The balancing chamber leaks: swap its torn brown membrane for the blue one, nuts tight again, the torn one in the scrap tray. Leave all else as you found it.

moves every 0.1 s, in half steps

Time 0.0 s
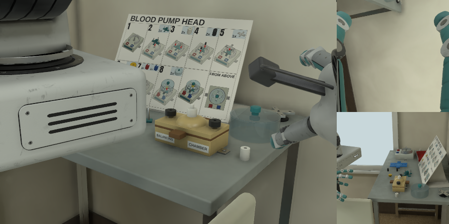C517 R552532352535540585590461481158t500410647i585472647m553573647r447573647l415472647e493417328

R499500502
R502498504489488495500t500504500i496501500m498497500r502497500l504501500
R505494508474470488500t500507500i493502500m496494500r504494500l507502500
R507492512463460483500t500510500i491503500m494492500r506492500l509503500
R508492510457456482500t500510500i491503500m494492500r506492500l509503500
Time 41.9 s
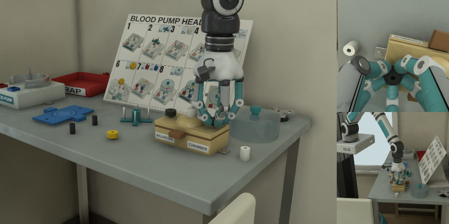C517 R526564449500600500470500595019t500483647i517494646m510514646r489514647l483495646e453431431

R498496499500396500500
R497494501500396500500
R497494501500396500500
R497496498500396500500
R497500498500396500500
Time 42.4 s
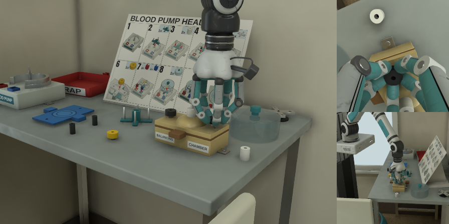C517 R525564449500600500404500527019t500483646i517494646m511514646r490515647l484495646e453431431

R498500499500416500500
R498498499500456500500i473512481m482476479l528505481
hold
hold
hold
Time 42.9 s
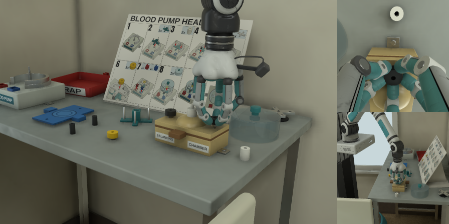C517 R525564449500600500400500498019t500483646i517494646m511514646r489515647l484495646e453431431

R498480499
R498464496500506500500
R494462480500522500500
R493472460500540500500
R490482439500564500500
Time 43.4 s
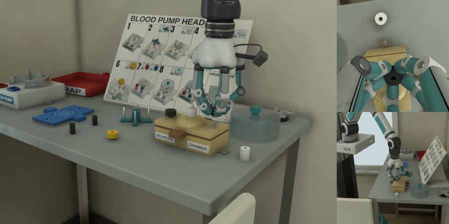C517 R525557444500600500401500514019t500483646i517494646m511514646r490515647l484495646e449427428

R487490425500584500500
R485498416500594500500
R485504416500594500500i473513481
R487516425500590500500
R489530436498586499500
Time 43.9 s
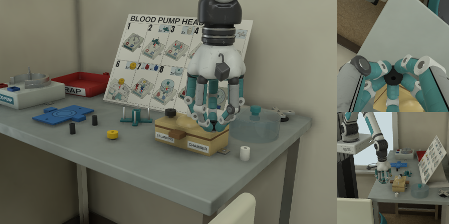C517 R521559421500600500452500588019t500483646i517494646m511514646r489515647l484495646e448424418

R491548451497582501500
R492558468500576500500
R495554482500554500500
R495542492500530500500
R497522498500514500500
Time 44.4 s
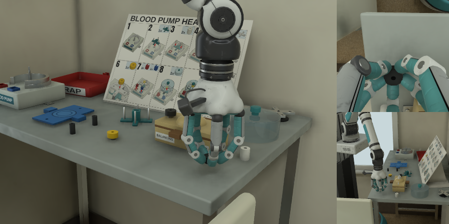C517 R520571415499600500500500600019t500483646i517494646m511514646r489515647l484495646e454431415

hold
hold
hold
hold
R500512500
R500524500i473514480m481476479r522477479l528504481
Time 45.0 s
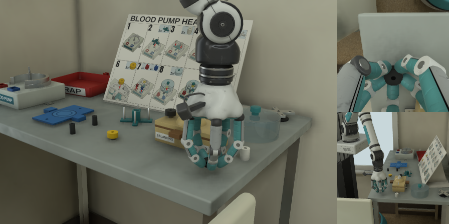C517 R520573415499600500502500600019t500483646i517494646m511514646r489515647l484495646e455432415

R500526500
R498518499t500516491i479510486m486481485r517482485l522503487
R498508499t500506497i492504496m495493496r507494496l508502496
Rt500499500i500499500m501500500r501500500l500501500
Rr500501500l499500500
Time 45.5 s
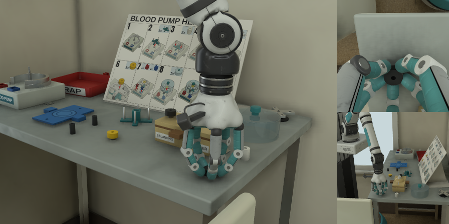C517 R520578415499600500502500600023t500481647i519493647m511516647r488516648l482495647e458434415

Rt500499500i501500500m500500499
Rm500500499r500500499l500499499
Rt500498499i502500499m501502499r499502499l498499499
Rt500493499i506498499m504505500r496506499l494497499
Rt500491499i508498499m505507500r495507499l492497500
Rt500494500i505499500m503504500r497505500l494498501
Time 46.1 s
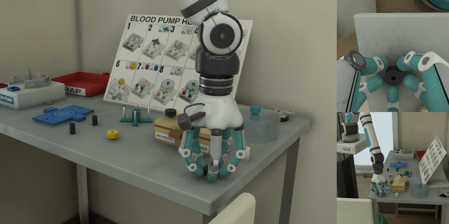C517 R520578415499600500502500600031t500476646i522492646m514519646r486519646l479493646e458435415

R497494501t500499500i501500500m501501500r499501500l498499500
R497478501l500500501
R497460501499502497500l501500500
R497446501501516496500
R495442504501532491500i500500501
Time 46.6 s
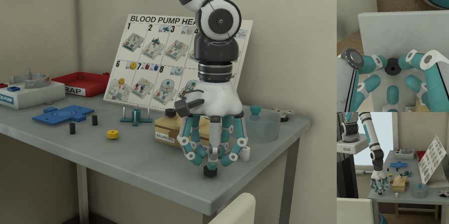C517 R520572415501600500504500600037t500473646i525492646m516521646r484522646l475492647e453430415

R493440510503548485500
R489442517507560478500
R486446525511566476500
R484452532514568475500
R482460543519568479500
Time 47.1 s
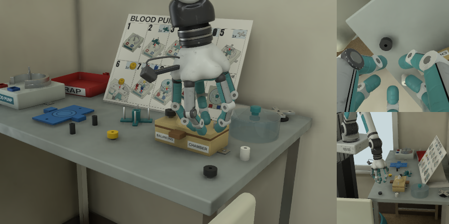C517 R518556421521598501558487580037t500474646i525492647m516521646r484522646l475492646e438417417

R476468551524570482500
R474480557528574487500
R474488562530574494500
R476494563529572502500
R478498560528572509500
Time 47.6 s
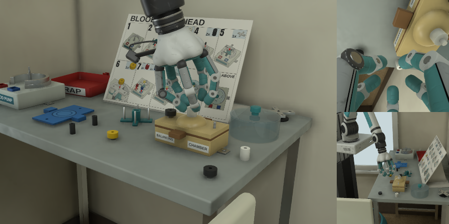C517 R512551437532595505592467521037t500474646i525492647m516521646r484522646l475492646e429412422

R479500558526570515500
R479498558522568521500
R480498556517566525500
R480502556510568528500
R480506556505570529500
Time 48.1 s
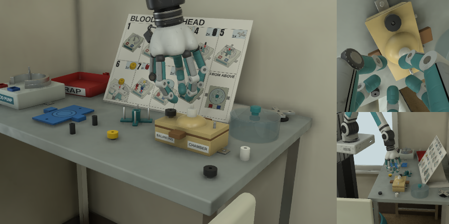C517 R506551454516599504588487454037t500474646i525492647m516521646r484522646l475492646e431414429

R480512556501570527500
R481520555500564522500
R482532546499548516500
R488546526500526507500
R497548508501510503500
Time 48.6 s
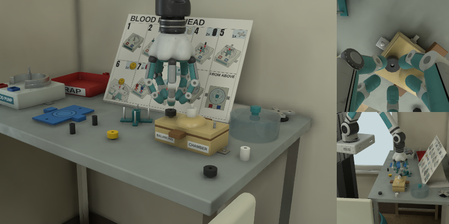C517 R501559467500600500557500418037t500474646i525492647m516521646r484522646l475492646e439421437

R498538499500502500500
R499522497t500502500i497501499m499498500r501498500l502501500
R498508499t500504500i494502499m497497500r503497500l504502500
Rm497497500r503497500l504502500
Rt500504500i496501500m497497500r503496500l505502500
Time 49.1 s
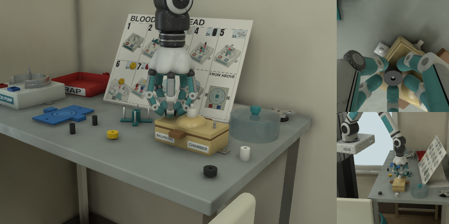C517 R501565467500600500556500417031t500477646i521493646m514519646r486519646l478493647e442424439

Rt500504500i496501500m497496500r502496500l505501500
Ri496501500r502496500l505501500
Rt500504501i496502500m497496500r500499500l501500500
Rt500504501i501500500m500499500r500501500
Rt500504500l500500499
